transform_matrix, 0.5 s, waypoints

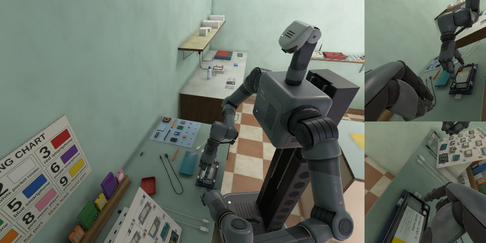R 382 36 880, 11 -8 -99, 50 86 -2, 71, tips 17 -12 122, 29 105 124, 6 44 75, -13 40 66. L 408 284 981, 8 -43 -90, -34 84 -43, 0, tips 16 -41 123, 24 -52 125, 6 -51 124, -13 -52 121. Base. Camera 530 687 1687, -3 -80 -60, -100 6 -3
right matrix: -0.857 0.503 0.112 0.382 0.496 0.864 -0.083 0.036 -0.139 -0.016 -0.990 0.880; gripper: 0.071; thumb: 0.017 -0.012 0.122; index: 0.029 0.105 0.124; middle: 0.006 0.044 0.075; ring: -0.013 0.040 0.066
left matrix: -0.938 -0.339 0.076 0.408 -0.338 0.838 -0.429 0.284 0.081 -0.428 -0.900 0.981; gripper: 0.000; thumb: 0.016 -0.041 0.123; index: 0.024 -0.052 0.125; middle: 0.006 -0.051 0.124; ring: -0.013 -0.052 0.121
base: 0.000 0.000 0.000

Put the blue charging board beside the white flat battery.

right matrix: -0.825 0.557 0.096 0.389 0.552 0.830 -0.080 0.021 -0.125 -0.013 -0.992 0.893; gripper: 0.045; thumb: 0.017 0.005 0.121; index: 0.027 0.086 0.119; middle: 0.006 0.044 0.074; ring: -0.013 0.040 0.067
left thumb: 0.016 -0.044 0.122; index: 0.024 -0.050 0.124; middle: 0.006 -0.050 0.124
